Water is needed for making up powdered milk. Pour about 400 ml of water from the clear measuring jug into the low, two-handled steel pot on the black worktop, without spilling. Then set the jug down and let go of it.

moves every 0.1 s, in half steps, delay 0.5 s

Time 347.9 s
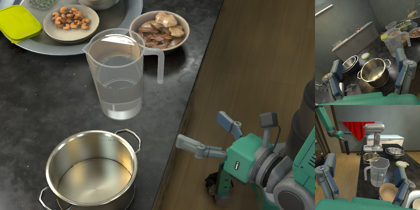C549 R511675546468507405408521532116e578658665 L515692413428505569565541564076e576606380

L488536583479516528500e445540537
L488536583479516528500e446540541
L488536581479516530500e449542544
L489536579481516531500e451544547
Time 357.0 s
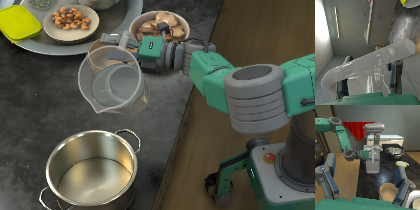C549 R511675546468507405408521532116e579658665 L467710483403503523510594532065e540664401

L499486485507500495500
L498480483511500494500
L498480481512500492500
L499482485514500493500e508502481
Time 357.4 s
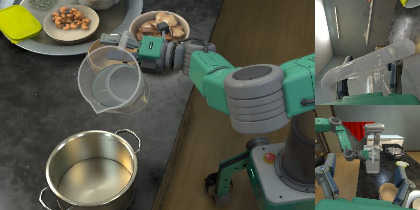C549 R511675546468507405408521532116e579658665 L466710483403503523510594533065e541664401

L500484490514500493500
L503492497514500493500
L504492501515500495500
L505496503516500493500
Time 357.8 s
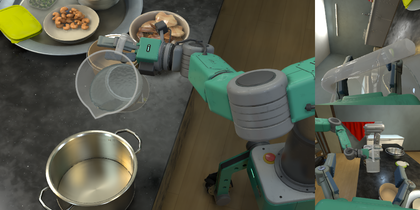C549 R511675546468507405408521532116e579658665 L465708480403504523514589543065e542664397

L506494501516500493500
L506494501516500493500
L504496499516500491500
L502488492516500493500
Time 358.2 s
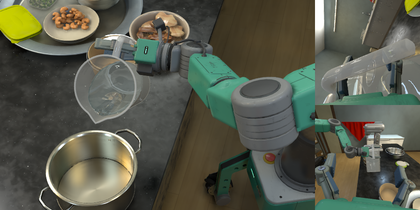C549 R511675546468507405408521532116e579658665 L465708479403504524517582555065e543667395

L499480485516500493500
L500478484514500493500
L500480484514500493500
L500482484516500493500
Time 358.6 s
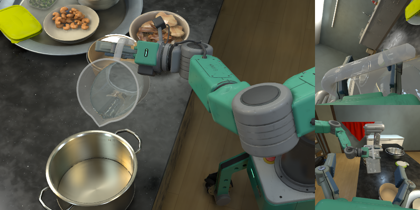C549 R511675546468507405408521532116e579658665 L465708480403505524520573565065e544670394

L499486485516500493500
L497486485514500493500e506504489
L499486487510500494500e506502489
L501488488507500495500
